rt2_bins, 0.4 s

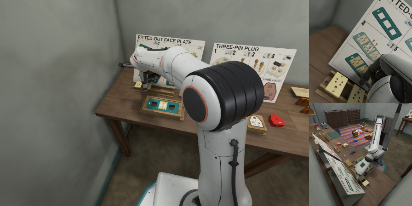R 644 341 46, 0 0 -100, 100 -4 0, 43, tips 22 22 176, 22 111 178, 9 62 105, -14 57 94, -30 55 85. Base. Camera 18 173 605, 65 13 -75, 20 -98 0

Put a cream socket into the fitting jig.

0 128 128 127 128 128 128 183 128 132 127 128 125 128 128 128 128 128 128 128 128 128 128 128 128 128
